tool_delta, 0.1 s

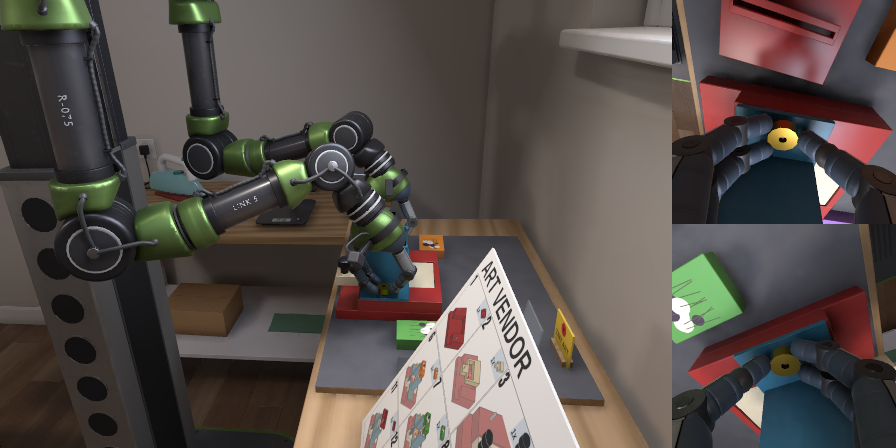R 63 428 736, 10 98 20, -89 0 45, 18, tips 0 -19 144, 12 14 145, -12 18 146. L 88 427 908, -2 97 -23, 100 1 -3, 19, tips 0 20 145, 12 -18 146, -12 -16 146. Base. Camera 506, -2 39 92, 100 5 0

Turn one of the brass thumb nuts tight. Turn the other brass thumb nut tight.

R497499499489500450505t500496502i500504502m500501501 L502499500488500451502t500499501i500501500m500499500 B500500500
